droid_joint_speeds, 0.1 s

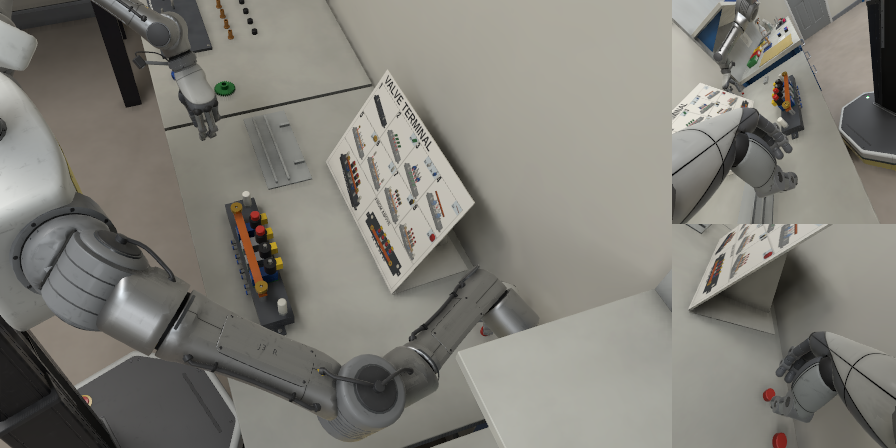R joints 39 55 -46 67 88 -43 -38, 712 -451 58, 4 -4 -100, 76 65 0, 29, tips 15 28 134, 26 73 135, 7 73 135, -11 43 71. L joints 64 81 -91 120 114 -34 -61, 476 298 143, 0 0 -100, 0 100 0, 29, tips 15 -28 134, 26 -73 136, 6 -73 136, -11 -43 71. Torso joints 840. Base. Camera 67 -746 1221, 37 47 -80, 80 -60 2

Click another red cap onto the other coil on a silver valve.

[0.04, -0.13, 0.02, -0.24, 0.05, 0.00, -0.18, 0.72, 0.000, 0.000, 0.000, 0.000, 0.000, 0.000, 0.000, 0.000, 0.000, 0.000, 0.000, 0.000, 0.00, 0.00, 0.00, 0.01, 0.00, 0.00, 0.00, 0.72, 0.000, 0.000, 0.000, 0.000, 0.000, 0.000, 0.000, 0.000, 0.000, 0.000, 0.000, 0.000, 0.000, 0.000, 0.000, 0.00]
